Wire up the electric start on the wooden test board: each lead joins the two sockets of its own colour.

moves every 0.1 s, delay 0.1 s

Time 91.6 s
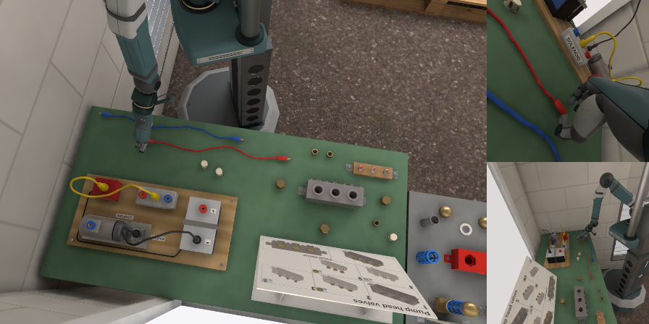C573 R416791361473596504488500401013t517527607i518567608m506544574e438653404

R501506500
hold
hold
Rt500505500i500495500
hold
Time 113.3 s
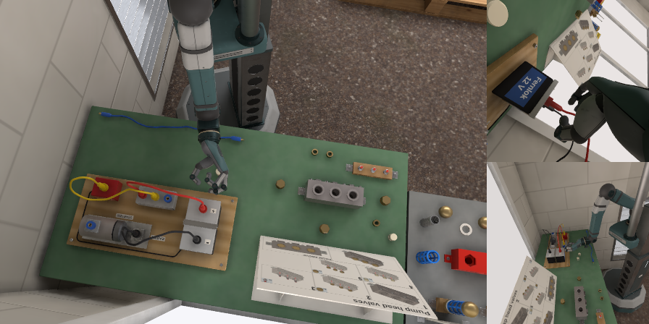C573 R469756309446513417583493445016t517525606i517569608m506544572e472662391

hold
Rm500500501
hold
hold
R502507508503500496500t500501500i500499500
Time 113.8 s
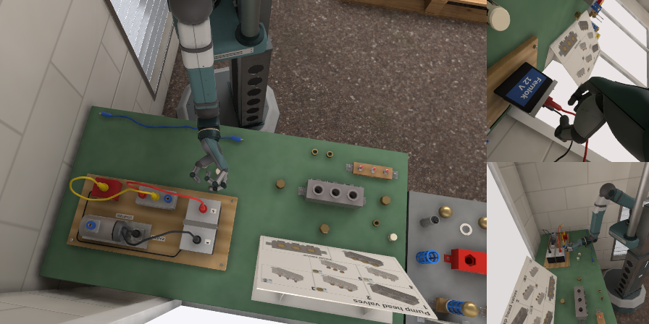C573 R469756311446513417583493445014t517526606i517568607m506543574e472661391

R504514517506500491500t500503499i500496499m500500498
R505516522509501486500t500502500i500498500m500501500
R505514523511502483500t501500500i500500501m500500501
R505513524513503480500t500499501i500502501
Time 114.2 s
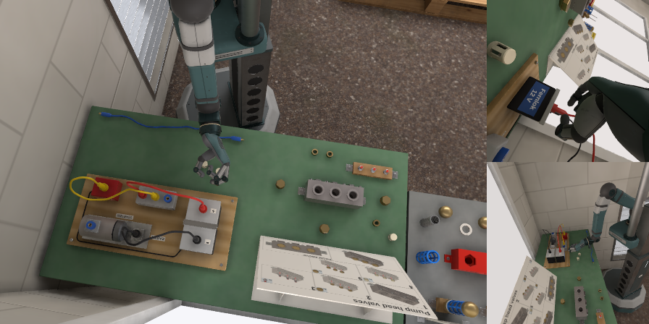C573 R471762317449528419581486444011t517528606i517566607m506544573e472660392

R505512526515504478500i500501500
R505510526516506476500
R505510526516508475500
R505509526516510474500
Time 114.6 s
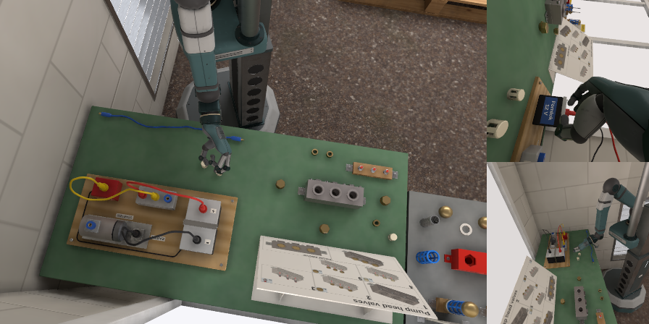C573 R474768329458559431570473434013t517527607i517567608m506543575e472655396

R505509525516511474500
R505508524516512475500
R506508524516514475500
R506508524516515476500
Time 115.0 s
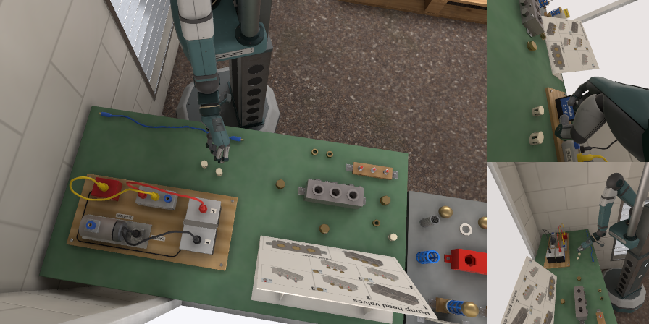C573 R477772340476585453545467417013t517527607i517567608m506543575e472649401

R507508524515516476500
R507508525514517477500
R508508525514518477500
R509509524513517479500
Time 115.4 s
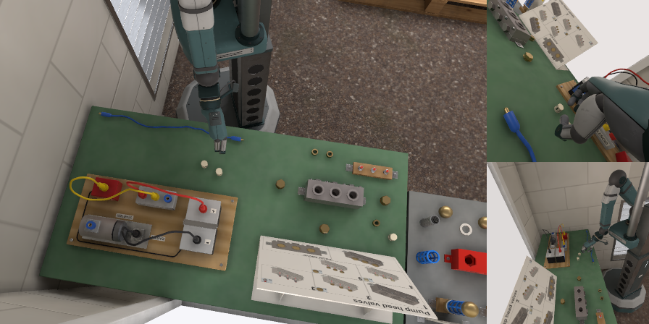C573 R481776351500597474513475404013t517527607i517567608m506543575e472646405

R510510523512516481500
R510513521511515483500
R510516519510514485500
R508519514508512488500
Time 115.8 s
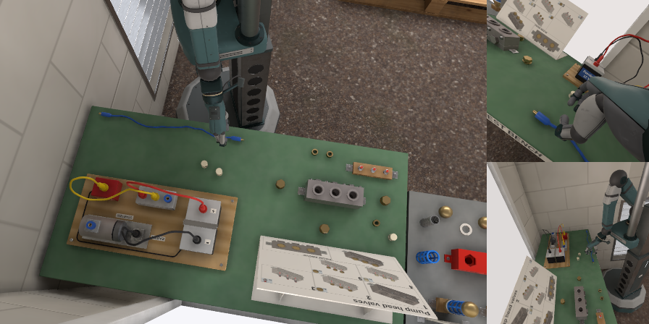C573 R486781361522597488486491401013t517527607i517567608m506543575e474646405

R505520508506509491500
R502513504504505495500
hold
R500500500500500500500
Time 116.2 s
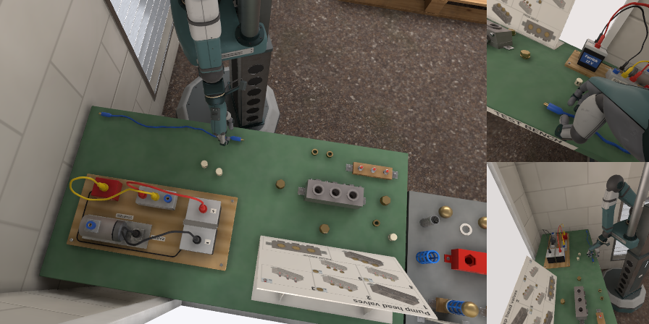C573 R489788364532594491474500403013t517527607i517567608m506543575e476651400

hold
hold
R506503497500498500500
R512506494500497500500
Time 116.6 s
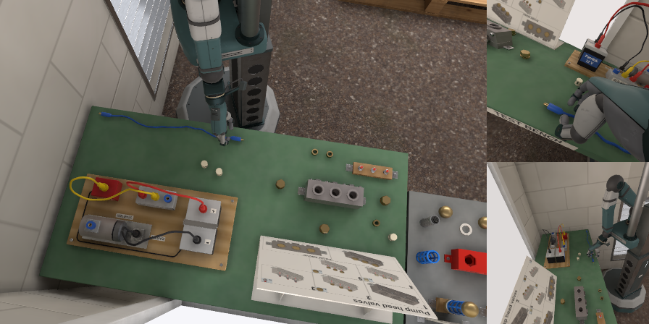C573 R489788364532594492474500403013t517527607i517567608m506543575e476651400

R514510493500496500500
R511512494500497500500
R507512497
R503510499
